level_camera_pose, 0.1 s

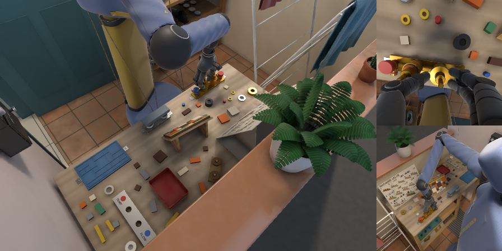R 96 937 905, -3 100 -1, -68 -3 -73, 41, tips 0 -32 176, 15 31 178, -15 31 178. Base. Camera 1009, 0 84 55, 100 -1 0
R524734476497600499432497427041t500500500i500500500m500500500 B500500500

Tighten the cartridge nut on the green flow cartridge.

R524734476497600500408497462025t500505499i500496499m500495499
